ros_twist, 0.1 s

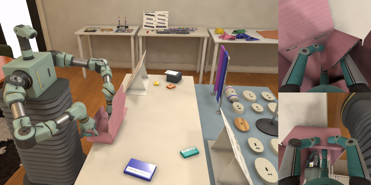R 448 -190 70, 11 33 -94, -84 53 9, 29, tips 0 -22 141, 18 7 141, -23 13 142. L 534 13 16, 11 -3 -99, 99 9 11, 0, tips 0 4 146, 11 -3 144, -6 -5 145. Base. Camera 896 -1204 942, -13 86 -48, 99 14 -2

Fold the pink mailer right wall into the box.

right_twist: {linear: {x: -0.003, y: -0.003, z: -0.017}, angular: {x: -0.36, y: -0.29, z: -0.02}}
right_gripper: {position: 0.030}
right_thumb: {thumb_x: 0.000, thumb_y: -0.052, thumb_z: 0.019}
right_index: {index_x: 0.062, index_y: 0.034, index_z: 0.025}
right_middle: {middle_x: -0.061, middle_y: 0.037, middle_z: 0.029}
left_twist: {linear: {x: 0.000, y: 0.000, z: 0.000}, angular: {x: 0.00, y: 0.00, z: 0.00}}
left_gripper: {position: 0.000}
left_thumb: {thumb_x: 0.000, thumb_y: 0.000, thumb_z: 0.000}
left_index: {index_x: 0.000, index_y: 0.000, index_z: 0.000}
left_middle: {middle_x: 0.000, middle_y: 0.000, middle_z: 0.000}
cmd_vel: {linear: {x: 0.000, y: 0.000}, angular: {z: 0.00}}
